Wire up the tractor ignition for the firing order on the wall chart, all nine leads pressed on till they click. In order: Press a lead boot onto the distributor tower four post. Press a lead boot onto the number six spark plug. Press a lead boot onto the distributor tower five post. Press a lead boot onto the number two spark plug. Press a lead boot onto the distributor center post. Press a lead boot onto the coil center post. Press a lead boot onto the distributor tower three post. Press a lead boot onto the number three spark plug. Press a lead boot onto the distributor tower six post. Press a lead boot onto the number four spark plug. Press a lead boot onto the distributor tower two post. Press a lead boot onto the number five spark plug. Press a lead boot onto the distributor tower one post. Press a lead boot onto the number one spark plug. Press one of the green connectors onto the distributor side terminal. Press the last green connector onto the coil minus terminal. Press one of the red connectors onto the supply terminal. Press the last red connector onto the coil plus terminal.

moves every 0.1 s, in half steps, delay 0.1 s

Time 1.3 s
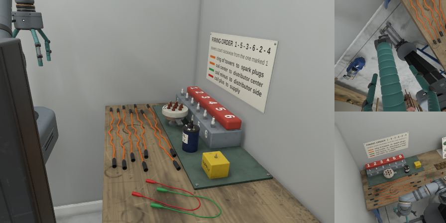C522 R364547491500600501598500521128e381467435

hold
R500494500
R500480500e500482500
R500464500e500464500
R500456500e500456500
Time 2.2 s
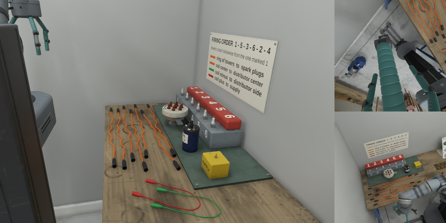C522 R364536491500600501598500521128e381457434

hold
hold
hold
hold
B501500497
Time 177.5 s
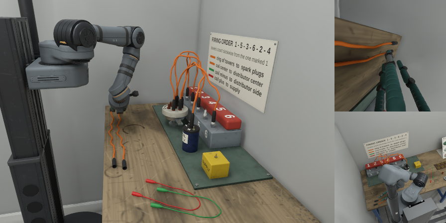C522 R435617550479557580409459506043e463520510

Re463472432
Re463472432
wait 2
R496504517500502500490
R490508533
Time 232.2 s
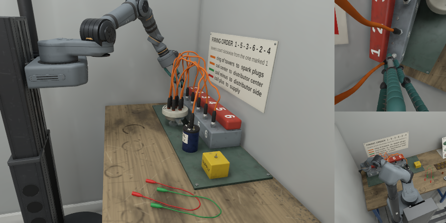C522 R523588584552585507467527410020e465489538

R502494500
R502488500
R500488500
hold
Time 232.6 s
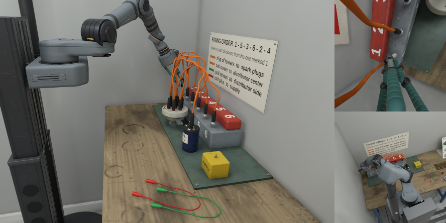C522 R523587584550586507467526409020e466487538

hold
hold
hold
R502502500
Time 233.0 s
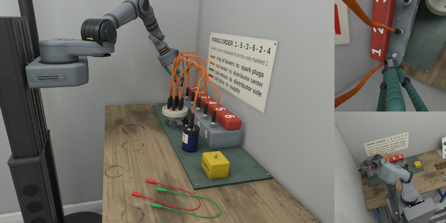C522 R523587584550586507467526409020e466487538

R504506501
R504512501
R502514500
R500512500
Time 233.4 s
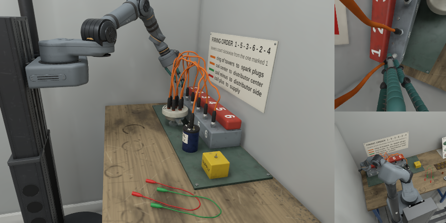C522 R524589585550586506467526409020e466488538

R500512500
R500514500
R500514500
hold
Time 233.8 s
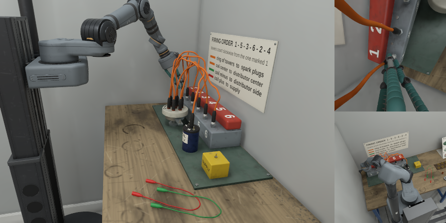C522 R524591585550586507467526409020e466490539

hold
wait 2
R502510500
R502518500
R504524501
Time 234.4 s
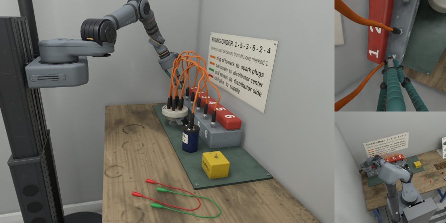C522 R524592585551586507467527409020e466491539

R506524501
R504528501
R502534502
R504534500
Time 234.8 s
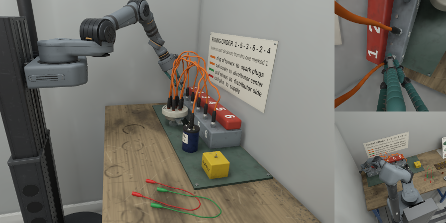C522 R524593585552585507467527410020e467493540

R504526498
R506526497
R506526499
R504520500
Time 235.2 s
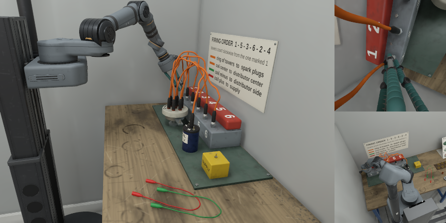C522 R524595585552585507467528410020e467494539

R502516500
R500510498
R498504498
hold
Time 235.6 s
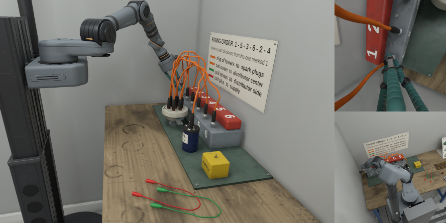C522 R524595585551585507467527410020e467493539

hold
R498504498498500502510
R498504498498500502509
hold
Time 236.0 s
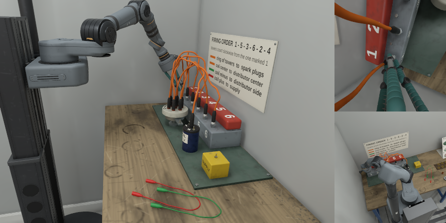C522 R524595585551586507467527409021e467493539

hold
R500496500
R490480499
R475462495
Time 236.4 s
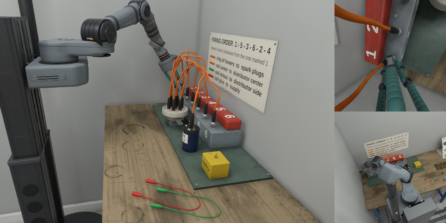C522 R523595584550586506467526409029e467493539

R457446479501500506500
R443438461497500512500
R434442442494500515500
R433456430492500517495
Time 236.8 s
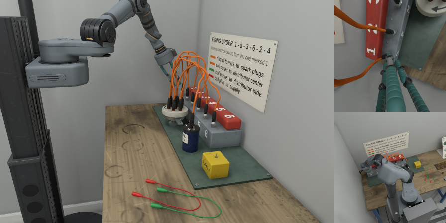C522 R515584580547588506466525409029e462481534

R437468417488500520500
R440478409487498522500
R443486400483498524500
R447492398481500527500
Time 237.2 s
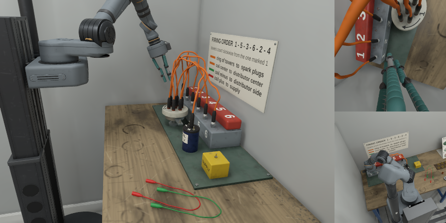C522 R502576563536593501465514408024e458468523

R451498397481500528500
R451502397486500532500
R451506395494500535500
R451510397500498536500
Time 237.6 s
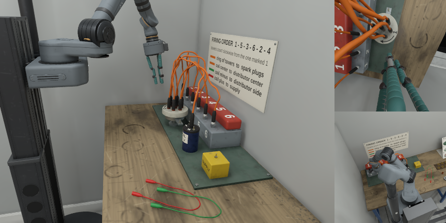C522 R491576542517598490465497407024e459461513

R453516399505498538500
R454520401507498537500
R454528405506496533500
R454534405503496528500
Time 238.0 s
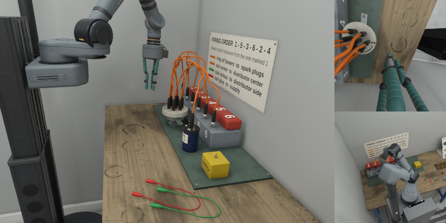C522 R481579520492599493468490406024e464459498

R455538409503496522500
R457536415502498516500
R463532426499498512500
R468524439499498508500
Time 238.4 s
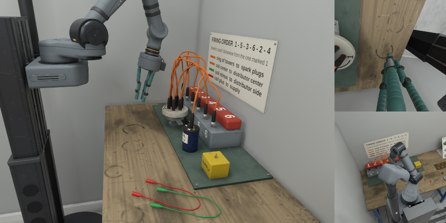C522 R472586501476597495473488405024e470462489

R477514459499498504500
R484506472e494504481
R492502485e495504489
hold
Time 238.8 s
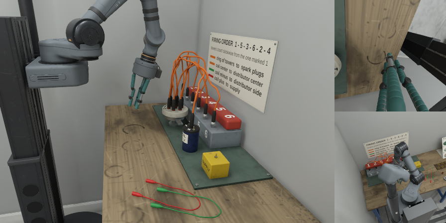C522 R466590491472596494474486404024e471464484

hold
hold
hold
hold
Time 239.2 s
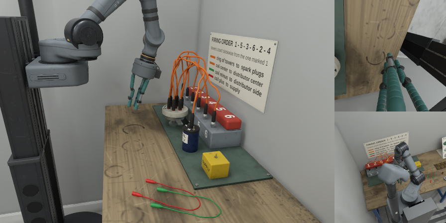C522 R466590490472596494474486404024e471464483

B500498500
B499490499
B499480498
B498469497
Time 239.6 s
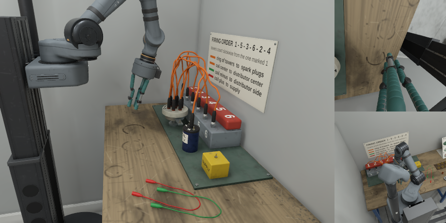C522 R466590490472596494474486404024e471464482

B497459497
B496451496
B496444495
B496439494
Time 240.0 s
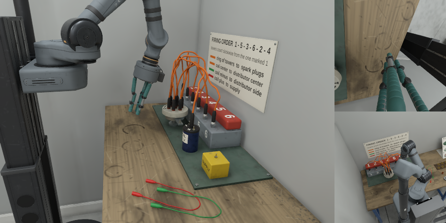C522 R471590472472596494473486405024e475464465

B496434494
B497432494
B497432494
B496433494
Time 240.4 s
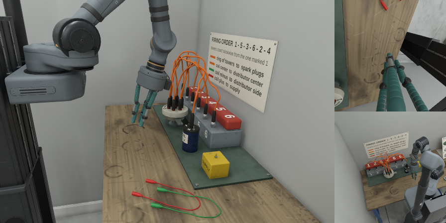C522 R477590447472596494472486405024e482464436

B497436494
R498500500 B498441495
B498447495
B499454496
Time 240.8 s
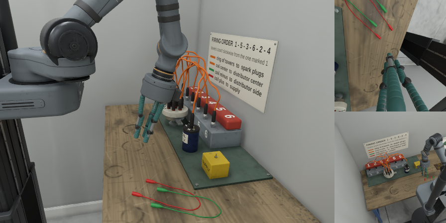C522 R484590415472596495470486406024e489464408

B499463497
B499473498
B500484498
hold
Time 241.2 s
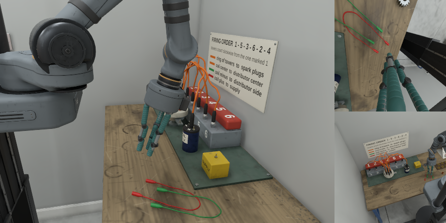C522 R488590397472596496469486406024e493464391

hold
hold
hold
hold
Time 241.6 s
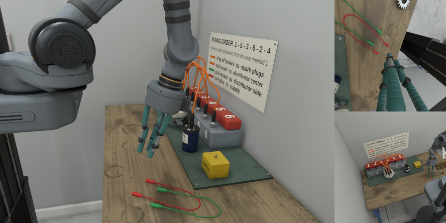C522 R489590397472596495469486406024e493464389

hold
hold
hold
R504478500500502502500
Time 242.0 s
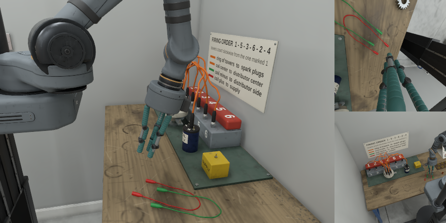C522 R489590396472596495469486406024e493464389

R512460497499502504500
R541462493498508514500
R569476487497514523500
R581500486498518531500
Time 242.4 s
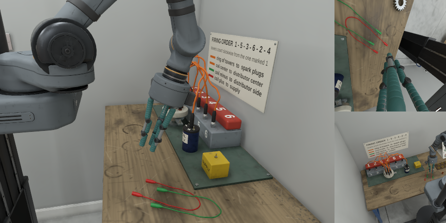C522 R492584396468594496467484407024e494461386

R573524489498518532500
R560538493498520532500
R550544496498522531500
R542556499500524530500
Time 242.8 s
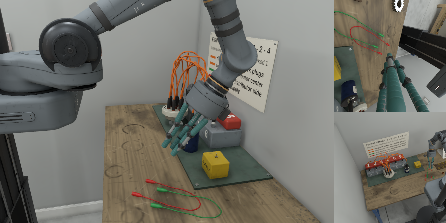C522 R508587393446584500459474413024e513477384

R534570502501524528500
R525584505503524524500
R515590508505522522500
R501584508504516514500
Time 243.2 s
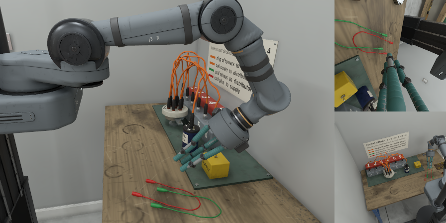C522 R516601393430571511451464420024e527505381

R491570507503508506500
R487552506500504502500
R488536503
hold
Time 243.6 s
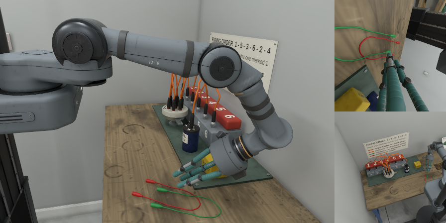C522 R514615395425564518448461424024e529525379

hold
R500502500
R500502500
R498502500
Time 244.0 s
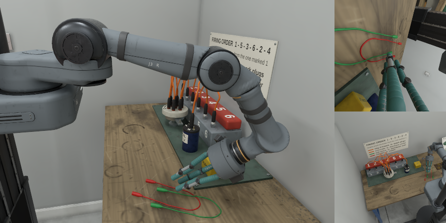C522 R514618395426565518448462424024e529526379

R488504503
R475510507502498504500
R467516508503498506500
R465520510501500506500
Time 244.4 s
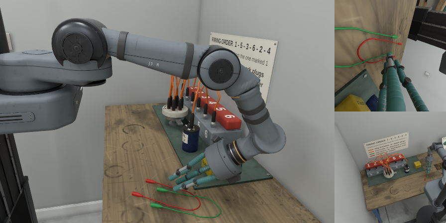C522 R511619396425564518449462423024e529526380

R469522508
R475522507500500502500
R482518504
R488514503
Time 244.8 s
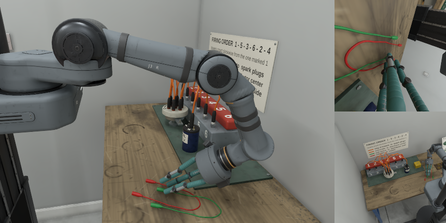C522 R504623397423561518450460423024e528529381

R494508501
hold
hold
R498504500500500500490
R498504500500500500490
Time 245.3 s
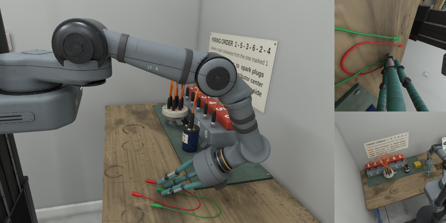C522 R503625398423561518450461423024e528530381

R498504500500500500490
R496502500500500500488
hold
hold
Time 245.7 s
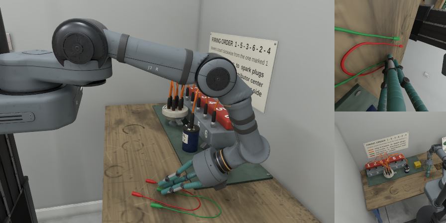C522 R503625398423561519450461423016e528530381

hold
hold
hold
hold
R500476500
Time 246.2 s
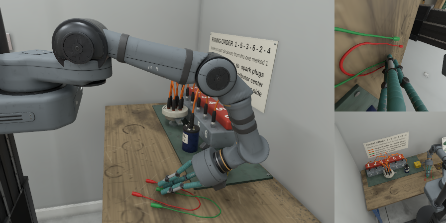C522 R502625398423562518450461423014e528530381

R499452504
R487436524503498494500
R470432550506496487500
R456436570506496483500e476390547
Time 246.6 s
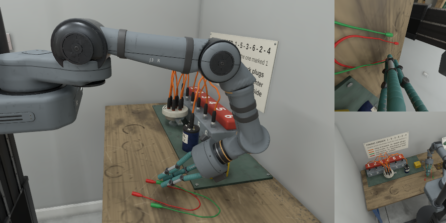C522 R501617400425563519449463422014e529519382

R450442581504496481500e459396559
R444454582504496479500
R438462582503496477500
R434470583501496476500
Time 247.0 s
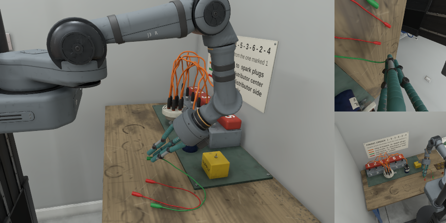C522 R491605416435573518447473420014e521496395

R431476581499496472500
R431480579496496466500
R431482575494494465500
R434486571494494465500
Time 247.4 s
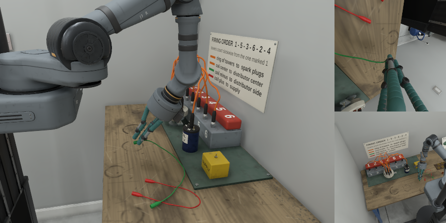C522 R477600433452586516445484418014e503479413

R440490566495496462500
R448492565497496462500
R454490566497496462500
R465492573499496462500
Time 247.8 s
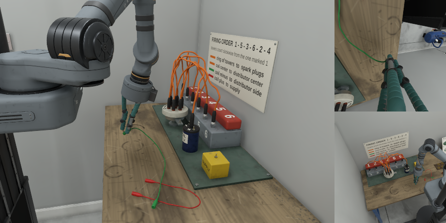C522 R463597448477597511445496416014e476468426

R479494577501496462500
R498496579505498461500
R518496578507500461500
R540496576507502461500
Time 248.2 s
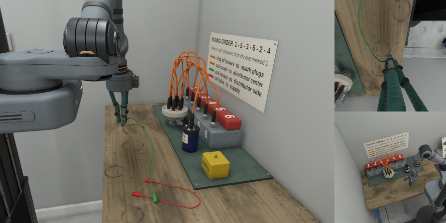C522 R458596464504599511448512415014e456465440

R557500574507504461500
R577504569505504461500
R592504561504506463500
R601504554500508466500
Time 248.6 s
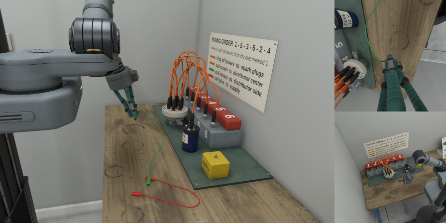C522 R469596479532594515452529417014e448469454

R605506550494510468500
R607508549491510473500
R605508550489508477500
R604508546487506479500
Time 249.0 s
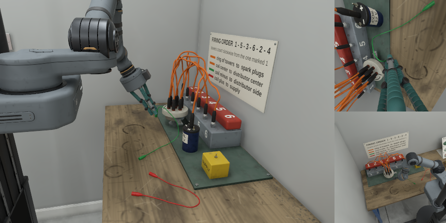C522 R490597490552585509454537419014e452477467

R600510542486506484500
R585512536486504488500
R566514528491502489500
R540522517495500493500
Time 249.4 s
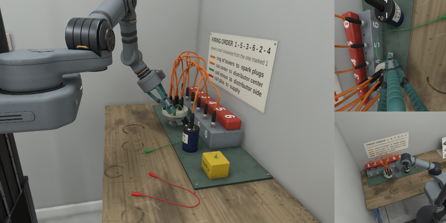C522 R510598499562579497454533418014e460487477

R519526506500500498500
R506518499
hold
R502502500
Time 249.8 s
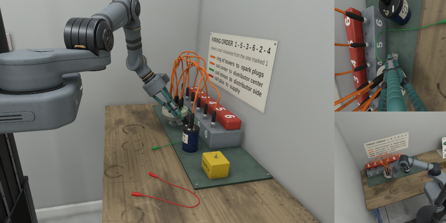C522 R515603502564577495454533417014e462493480

hold
hold
hold
R500506500
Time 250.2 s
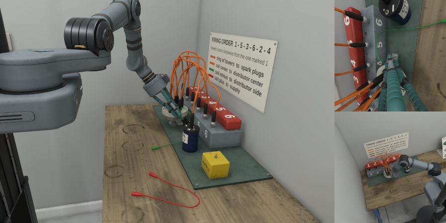C522 R515603502564577496454533418014e462493480

R500510500
R502510500
R504506500
R504506498
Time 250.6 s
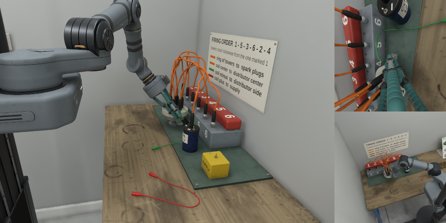C522 R515605502564577495454533418014e463494481

R504506498
hold
R504504501
R500504502
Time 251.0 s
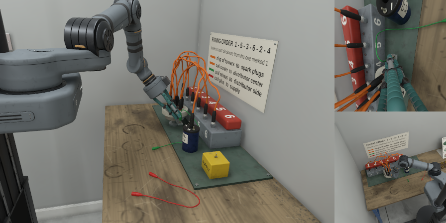C522 R515605502564577496454533418014e463495481

R496504502
R498504498
R498502496
R501502496
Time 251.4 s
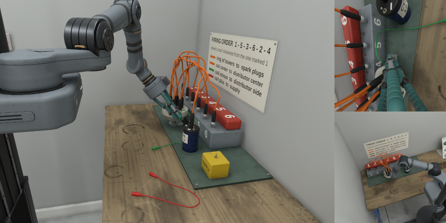C522 R515605502564576496455534418014e463496481

R504504498
hold
R500506500
hold
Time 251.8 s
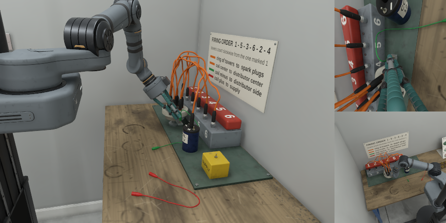C522 R515605502564577496455534418014e463495481

hold
hold
R504512500
R506518499
R508522499
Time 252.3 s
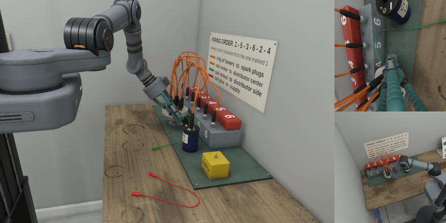C522 R515606502564577496455534418014e463496481

R508526499
R506532499
R506536501
R508530499
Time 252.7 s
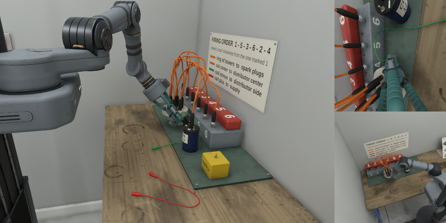C522 R515608502566575496455535417015e463499482

R508530497
R510528497
R510526499
R506520499
